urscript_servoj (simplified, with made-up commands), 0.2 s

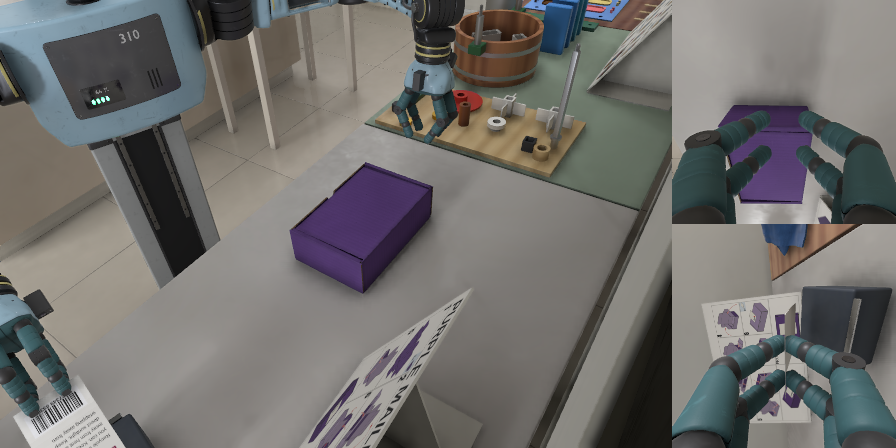R joints 104 68 -122 117 13 -35 -92, 607 -250 970, 89 17 -43, -42 -8 -91, 0, tips 19 -4 130, 19 7 130, -19 7 130, -19 -4 131. L joints 78 89 -72 100 -83 91 34, 418 452 961, 5 -13 -99, 93 38 0, 24, tips 19 20 131, 19 -20 131, -19 -20 131, -19 20 131. Torso joints 662. Base. Camera 1060 -78 1486, -66 33 -67, 51 85 -8
right: servoj([1.8125, 1.1884, -2.1233, 2.0349, 0.2241, -0.6053, -1.6143])
right: rq_move(255)
right: set_thumb([0.019, -0.004, 0.130])
right: set_index([0.019, 0.007, 0.130])
right: set_middle([-0.019, 0.007, 0.130])
right: set_ring([-0.019, -0.004, 0.131])
left: servoj([1.3560, 1.5602, -1.2640, 1.7535, -1.4410, 1.5824, 0.5863])
left: rq_move(200)
left: set_thumb([0.019, 0.020, 0.131])
left: set_index([0.019, -0.020, 0.131])
left: set_middle([-0.019, -0.020, 0.131])
left: set_ring([-0.019, 0.020, 0.131])
set_torso([0.662])
set_base([0.000, 0.000, 0.0000])

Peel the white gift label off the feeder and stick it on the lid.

right: servoj([1.8124, 1.1903, -2.1228, 2.0353, 0.2222, -0.6041, -1.6135])
right: set_thumb([0.019, 0.009, 0.123])
right: set_index([0.019, -0.013, 0.119])
right: set_middle([-0.019, -0.012, 0.119])
right: set_ring([-0.019, 0.018, 0.118])
left: rq_move(201)
left: set_middle([-0.019, -0.019, 0.131])
set_base([0.000, 0.000, -0.0004])
